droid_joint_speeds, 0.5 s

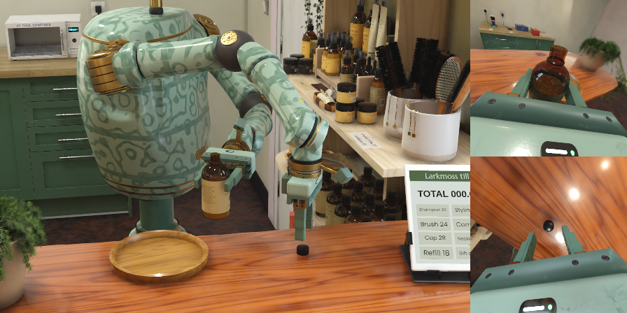R joints 107 -9 132 65 36 74 -66, 552 -376 56, 1 -1 -100, 6 -100 1, 52. L joints 55 -20 -78 65 -101 18 -40, 349 -375 125, 4 -99 -14, -100 -4 -1, 58. Torso joints 499. Camera 930 -1665 698, -36 87 -34, 93 38 0

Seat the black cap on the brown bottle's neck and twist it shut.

[-0.16, 0.01, -0.02, -0.06, 0.14, -0.09, 0.01, 0.53, 0.00, 0.00, 0.00, 0.00, 0.00, 0.00, 0.01, 0.57, 0.000]
